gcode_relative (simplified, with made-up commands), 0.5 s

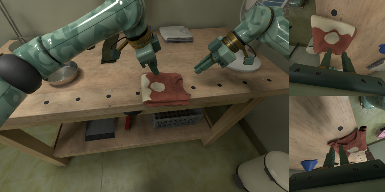R 590 -213 960, 7 54 -84, -98 19 4, 14. L 559 -38 990, 16 -38 -91, 98 12 13, 30. Base. Head 0 50. Camera 187 0 1278, 64 0 -77, 0 -100 0

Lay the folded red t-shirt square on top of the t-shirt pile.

T1 G91 G1 X-0.7 Y0.0 Z0.4
T2 G91 G1 X-0.8 Y0.0 Z0.4
M100 (base) -45.4 0.0 0.0
